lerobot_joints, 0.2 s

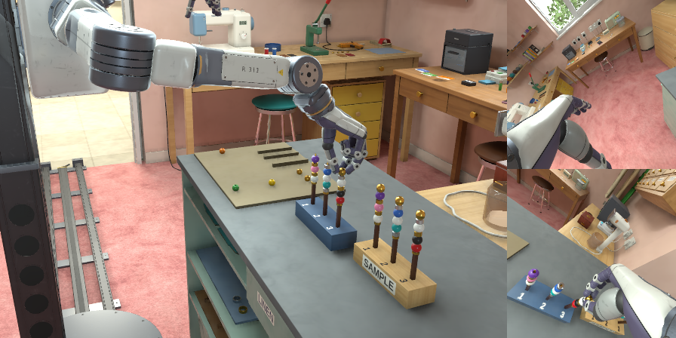R joints 53 88 -63 97 75 -44 20, 518 -533 177, 0 0 -100, 100 -10 0, 5, tips 15 37 124, 23 54 124, 6 60 126, -10 40 61, -21 40 55. L joints 79 74 -51 117 69 -96 52, 500 375 385, 0 0 -100, -96 -29 0, 96, tips 15 12 123, 21 -106 124, 4 -106 125, -13 -107 122, -28 -104 102. Torso joints 760. Base. Camera -22 -1452 591, 33 87 -37, 93 -36 0
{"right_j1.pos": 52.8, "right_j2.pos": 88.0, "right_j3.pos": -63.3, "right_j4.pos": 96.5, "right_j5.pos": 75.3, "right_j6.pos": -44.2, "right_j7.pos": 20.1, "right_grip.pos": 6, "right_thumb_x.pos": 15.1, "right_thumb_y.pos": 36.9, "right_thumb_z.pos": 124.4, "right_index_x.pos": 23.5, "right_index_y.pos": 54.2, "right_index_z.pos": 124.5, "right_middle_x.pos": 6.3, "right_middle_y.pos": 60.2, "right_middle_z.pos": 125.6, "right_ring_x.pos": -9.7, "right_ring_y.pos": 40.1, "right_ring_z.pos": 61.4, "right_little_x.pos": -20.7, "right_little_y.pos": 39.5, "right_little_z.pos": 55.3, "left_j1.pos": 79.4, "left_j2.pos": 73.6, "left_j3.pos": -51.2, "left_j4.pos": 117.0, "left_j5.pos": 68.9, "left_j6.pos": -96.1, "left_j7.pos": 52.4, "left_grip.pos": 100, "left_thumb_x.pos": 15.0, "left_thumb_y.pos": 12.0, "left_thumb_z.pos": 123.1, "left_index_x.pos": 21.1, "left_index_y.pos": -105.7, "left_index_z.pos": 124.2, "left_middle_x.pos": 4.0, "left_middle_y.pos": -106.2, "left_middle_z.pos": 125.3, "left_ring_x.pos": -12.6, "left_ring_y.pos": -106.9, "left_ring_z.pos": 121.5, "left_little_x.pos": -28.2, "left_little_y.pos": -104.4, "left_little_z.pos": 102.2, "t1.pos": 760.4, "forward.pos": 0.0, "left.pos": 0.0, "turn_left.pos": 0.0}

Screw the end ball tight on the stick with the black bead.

{"right_j1.pos": 52.8, "right_j2.pos": 85.4, "right_j3.pos": -62.4, "right_j4.pos": 101.4, "right_j5.pos": 55.2, "right_j6.pos": -56.9, "right_j7.pos": 55.8, "right_grip.pos": 0, "right_thumb_x.pos": 16.1, "right_thumb_y.pos": 48.8, "right_thumb_z.pos": 120.4, "right_index_x.pos": 22.7, "right_index_y.pos": 50.9, "right_index_z.pos": 123.3, "right_middle_x.pos": 6.0, "right_middle_y.pos": 53.4, "right_middle_z.pos": 123.0, "right_ring_x.pos": -9.8, "right_ring_y.pos": 40.2, "right_ring_z.pos": 59.6, "right_little_x.pos": -20.7, "right_little_y.pos": 39.5, "right_little_z.pos": 53.3, "left_j1.pos": 79.4, "left_j2.pos": 73.4, "left_j3.pos": -51.3, "left_j4.pos": 117.0, "left_j5.pos": 68.9, "left_j6.pos": -96.1, "left_j7.pos": 52.4, "left_grip.pos": 100, "left_thumb_x.pos": 15.0, "left_thumb_y.pos": 12.0, "left_thumb_z.pos": 123.1, "left_index_x.pos": 21.1, "left_index_y.pos": -105.6, "left_index_z.pos": 124.2, "left_middle_x.pos": 4.0, "left_middle_y.pos": -106.2, "left_middle_z.pos": 125.3, "left_ring_x.pos": -12.6, "left_ring_y.pos": -106.9, "left_ring_z.pos": 121.5, "left_little_x.pos": -28.2, "left_little_y.pos": -104.4, "left_little_z.pos": 102.2, "t1.pos": 760.3, "forward.pos": 0.0, "left.pos": 0.1, "turn_left.pos": 0.0}
